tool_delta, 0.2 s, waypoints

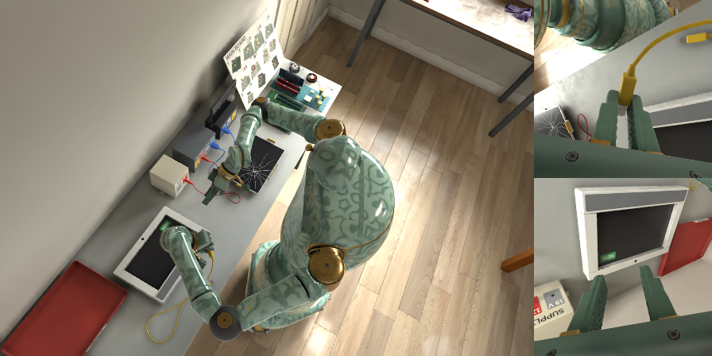R -18 1299 648, -47 79 -39, -11 -50 -86, 37. L -1 1340 472, 47 86 19, -80 51 -32, 12. Base. Camera 1525, 13 86 50, 99 -15 0

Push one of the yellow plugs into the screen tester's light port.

R500501500500500500500 L465498498513485478489 B500500500
